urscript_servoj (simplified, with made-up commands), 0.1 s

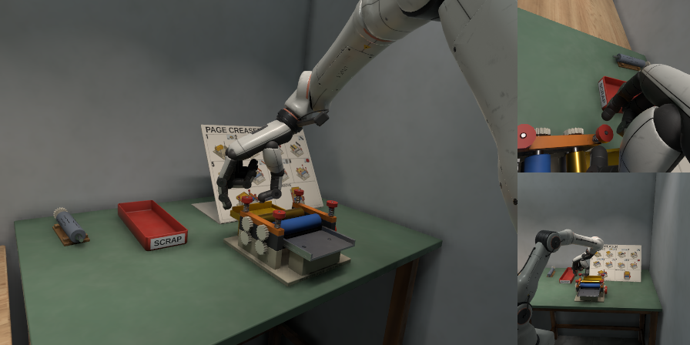R joints 17 34 76 14 86 -126, 687 -55 119, 0 0 -100, 34 94 0, 31, tips 24 35 154, 22 112 177, 8 62 105, -14 57 94, -30 56 84. Torso joints 429. Base. Camera 56 250 335, 87 -45 -20, -44 -89 8
servoj([0.3044, 0.5994, 1.3344, 0.2530, 1.4947, -2.1979])
rq_move(197)
set_thumb([0.024, 0.035, 0.154])
set_index([0.022, 0.112, 0.177])
set_middle([0.008, 0.062, 0.105])
set_ring([-0.014, 0.057, 0.094])
set_little([-0.030, 0.056, 0.084])
set_torso([0.429])
set_base([0.000, 0.000, 0.0000])

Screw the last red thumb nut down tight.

servoj([0.3036, 0.6001, 1.3359, 0.2572, 1.4901, -2.1986])
rq_move(206)
set_thumb([0.024, 0.034, 0.155])
set_index([0.024, 0.100, 0.156])
set_ring([-0.014, 0.057, 0.095])
set_little([-0.030, 0.056, 0.085])
set_base([0.000, 0.000, -0.0003])
